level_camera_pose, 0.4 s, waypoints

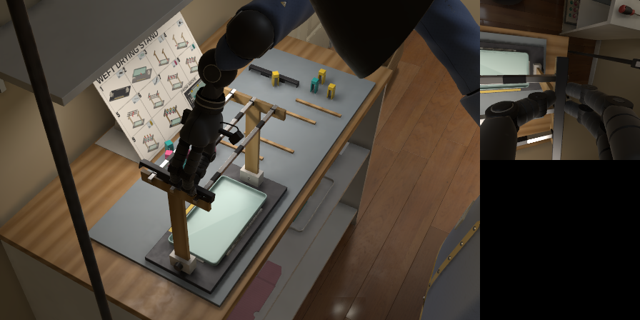R -103 972 892, -24 93 -27, -46 -35 -82, 11, tips 0 -17 176, 15 16 177, -15 17 178. Base. Camera 1318, 0 71 70, 100 0 0
R474743473476593473454465418011t500500500i500500500m500500500 B500500500

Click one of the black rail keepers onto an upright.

R473743474478593472453465419000t500522490i500482493m500482493
